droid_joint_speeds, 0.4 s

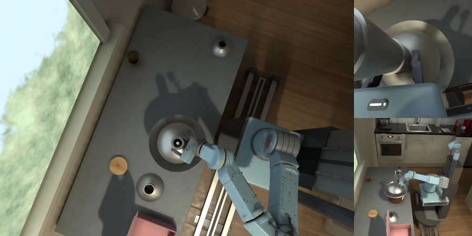R joints 86 -56 75 137 91 42 109, 480 117 978, 78 -14 -61, -18 -98 0, 56. Torso joints 412. Base. Camera 492 143 1950, 3 -10 -99, -94 -33 0

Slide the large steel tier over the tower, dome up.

[0.00, 0.01, -0.01, 0.02, 0.02, 0.01, -0.03, 0.01, 0.000, 0.000, 0.000, 0.000]
